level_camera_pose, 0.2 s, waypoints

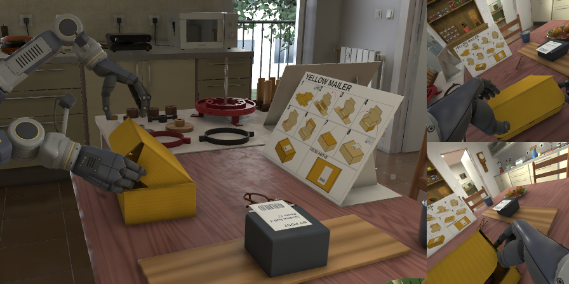R -156 349 906, 55 50 67, 77 0 -64, 0, tips 15 36 124, 16 54 125, 7 44 67, -10 42 60, -21 40 54. L -209 259 1068, 9 97 -21, -96 3 -28, 65, tips 15 -7 124, 21 -87 125, 4 -86 125, -12 -87 122, -27 -89 109. Base. Camera 1219, 0 30 96, 100 -1 0
R461587477555550567577500436000t500500500i500500500m500500500r500500500l500500500 L448565517509597479404503472065t500500500i500500500m500500500r500500500l500500500 B500500500

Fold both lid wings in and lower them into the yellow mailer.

R461588477555550567577500436000m500500499r500500499 L449568513505598482402502480065
